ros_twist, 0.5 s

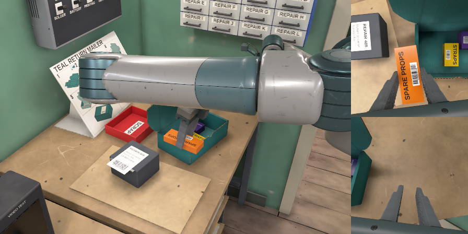R 626 -238 102, 42 7 -91, 16 -99 0, 30. L 528 142 115, 19 7 -98, 29 -96 -1, 48. Base. Camera -111 738 794, 63 -54 -56, -65 -76 2

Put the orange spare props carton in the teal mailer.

right_twist: {linear: {x: 0.000, y: -0.001, z: 0.000}, angular: {x: 0.00, y: 0.00, z: 0.00}}
right_gripper: {position: 0.030}
left_twist: {linear: {x: 0.112, y: -0.088, z: -0.046}, angular: {x: -0.01, y: 0.00, z: -0.22}}
left_gripper: {position: 0.038}
cmd_vel: {linear: {x: 0.000, y: 0.000}, angular: {z: 0.000}}
